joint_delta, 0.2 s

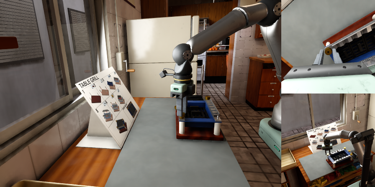R joints -14 24 6 94 -3 62 48, 533 173 125, 0 0 -100, -44 -90 0, 29. Torso joints 480. Base. Camera 568 865 410, 17 -94 -29, -98 -17 -5

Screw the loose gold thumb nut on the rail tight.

R536504548498478504267500 B500500500
